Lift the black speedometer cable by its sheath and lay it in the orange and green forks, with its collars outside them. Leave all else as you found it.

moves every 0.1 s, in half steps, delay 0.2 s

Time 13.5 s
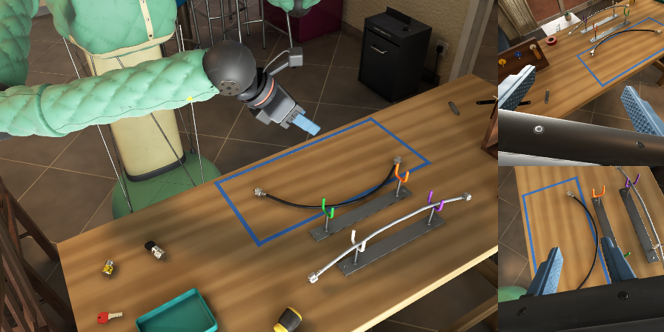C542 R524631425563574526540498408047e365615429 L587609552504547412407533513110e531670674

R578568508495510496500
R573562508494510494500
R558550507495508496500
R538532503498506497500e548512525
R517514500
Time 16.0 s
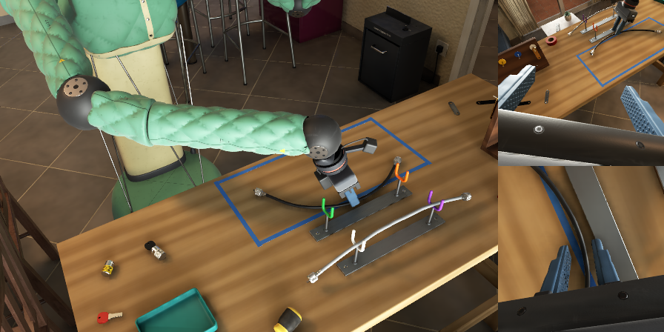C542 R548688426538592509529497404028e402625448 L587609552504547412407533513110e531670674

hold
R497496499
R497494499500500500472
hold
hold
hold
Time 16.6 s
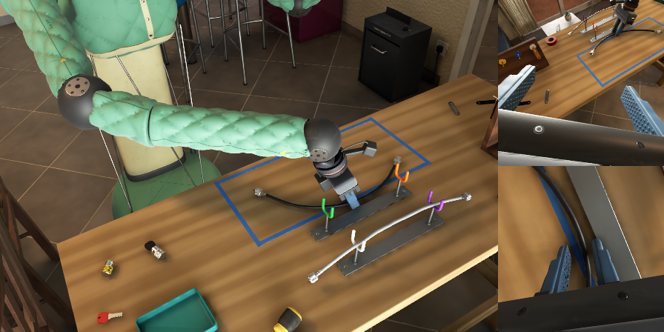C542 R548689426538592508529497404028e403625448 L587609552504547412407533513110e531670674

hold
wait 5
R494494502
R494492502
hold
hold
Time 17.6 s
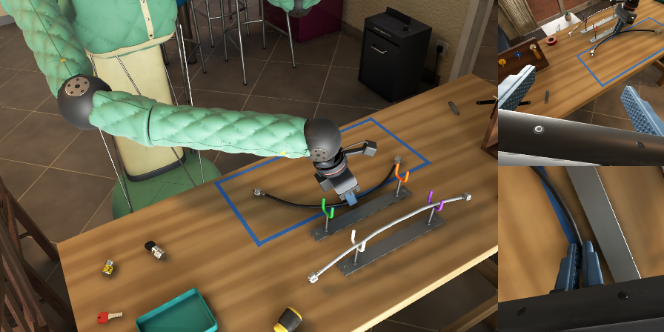C542 R548689426538592508529497404006e402625448 L587609552504547412407533513110e531670674

hold
R499478503498496501500
R501456504498494501500
R503438505499492503500
R503428505499490503500
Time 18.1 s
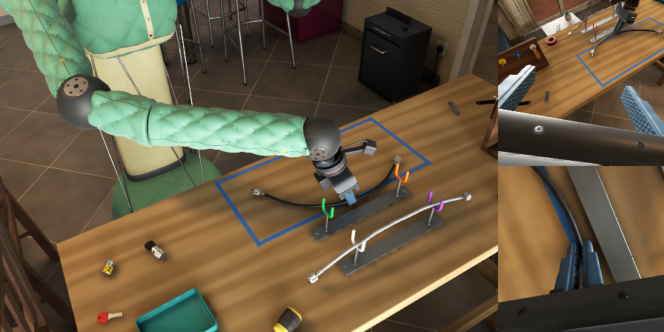C542 R548687426538592508530496405006e403624447 L587609552504547412407533513110e531670674

R504416507499488503500e534456508
R503410505498488504500e537450509
R505408504498488504500e538452513
R506410506499488503500e537454516
R505418504499488503500
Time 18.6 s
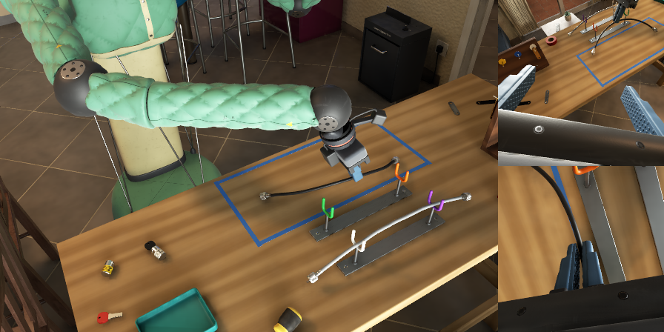C542 R550668428534593511539496408006e405614446 L587609552504547412407533513110e531670674

R504430499499490503500
R511446488498494501500
R515462475498496501500
R515478473
R512488475
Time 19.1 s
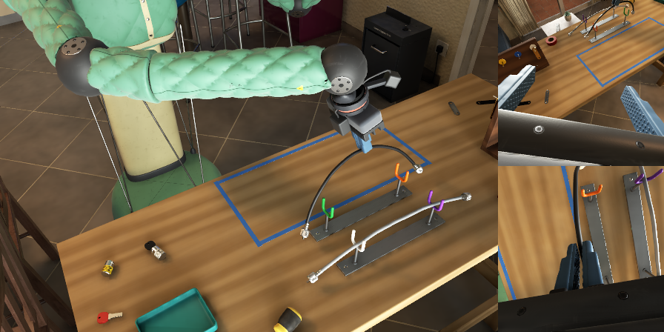C542 R552649427531594513548496412006e411603448 L587609552504547412407533513110e531670674

R507496481
R503496486
R498496494
hold
hold
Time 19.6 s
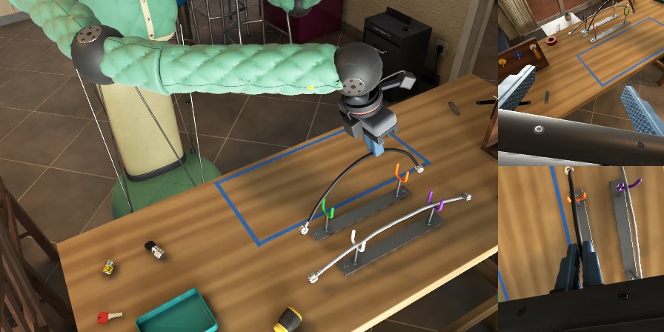C542 R556647421530594513549497413006e417600452 L587609552504547412407533513110e531670674

hold
hold
hold
hold
hold
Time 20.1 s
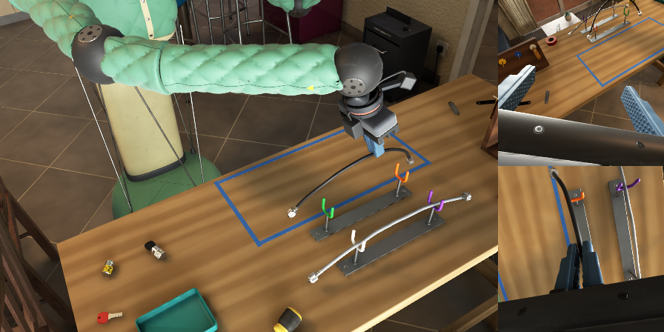C542 R556647420530594513549496413006e418600452 L587609552504547412407533513110e531670674

hold
hold
hold
hold
hold
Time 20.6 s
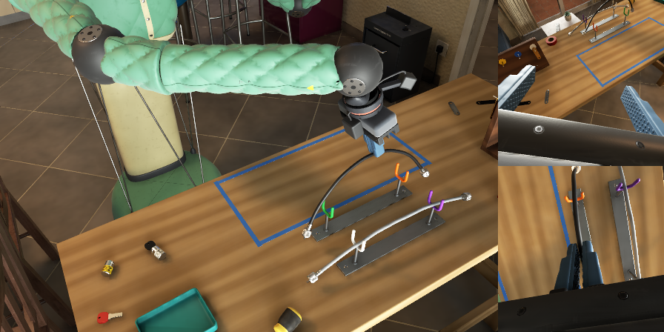C542 R556647420530594513549496413006e418600452 L587609552504547412407533513110e531670674

hold
hold
hold
hold
hold
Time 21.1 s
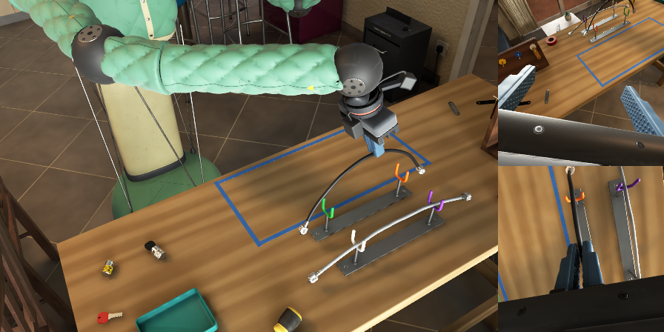C542 R556647420530594513549496413006e418600452 L587609552504547412407533513110e531670674

hold
hold
hold
hold
R497512502
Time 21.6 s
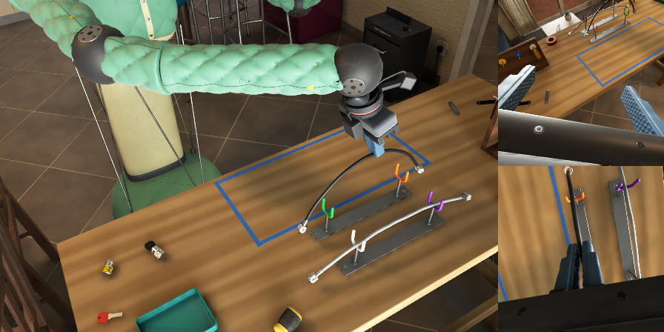C542 R556647420530594513549496413006e418600452 L587609552504547412407533513110e531670674

R495530503
R493544504500502500500
R495546503e520522523
R498546501e526520528
R499542498e533520531
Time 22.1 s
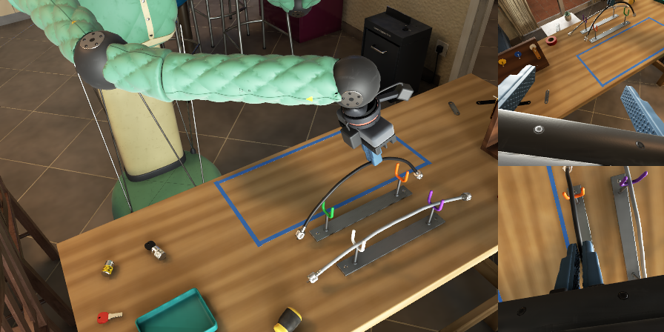C542 R556655421530594513548497412006e417603453 L587609552504547412407533513110e531670674

R501540494
R504534488
R504528485
R503522486
R502518489
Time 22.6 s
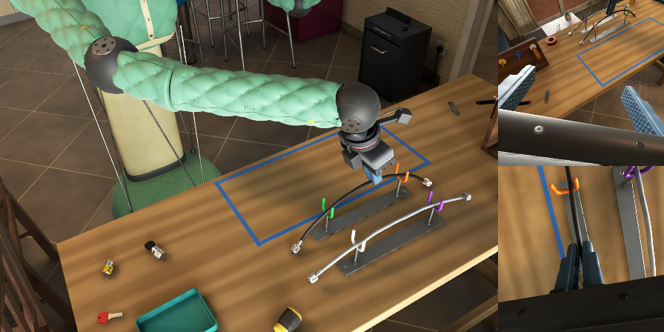C542 R557666419530594513548497412006e420608456 L587609552504547412407533513110e531670674

R499512491
R498504497
hold
hold
hold
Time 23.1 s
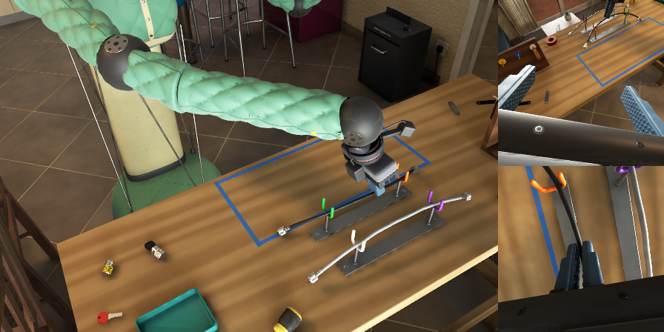C542 R559670416530594513548497412006e425609460 L587609552504547412407533513110e531670674

R495496503500500500520
hold
hold
hold
R488482501500502500517
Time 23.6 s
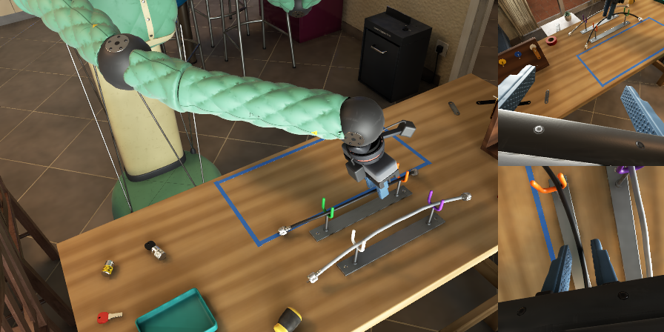C542 R559671416530595513548497412026e426609461 L587609552504547412407533513110e531670674

R482460498
R473438496501500497528
R465422502e475474474
R456414510500500500533e466468468
R451412521e462468465
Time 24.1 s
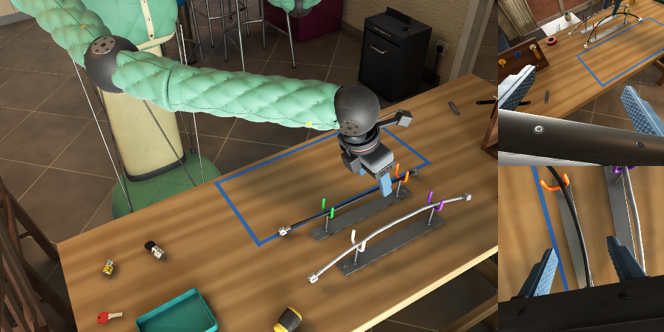C542 R555662415531594513547496412071e420607456 L587609552504547412407533513110e531670674

R456426525500500500518
R465442519
R480464513
R489482505
hold
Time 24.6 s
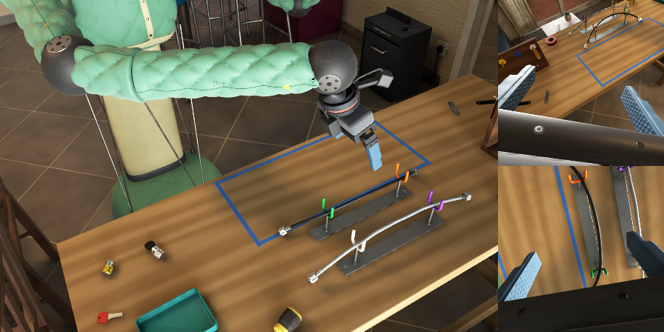C542 R545644420531594512547496412110e405600444 L587609553504547412407533513110e531670674

hold
hold
hold
hold
R497496502
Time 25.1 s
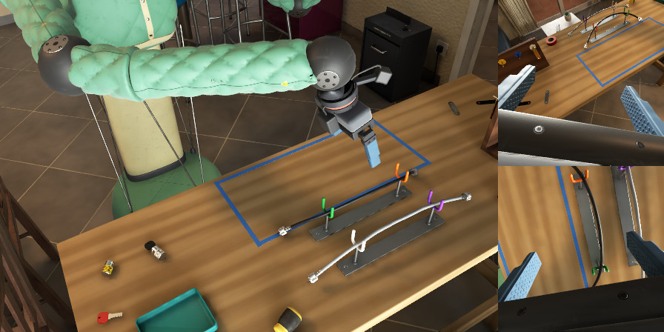C542 R545643420531594512547496412110e404600443 L587609552504547412407533513110e531670674

hold
hold
hold
hold
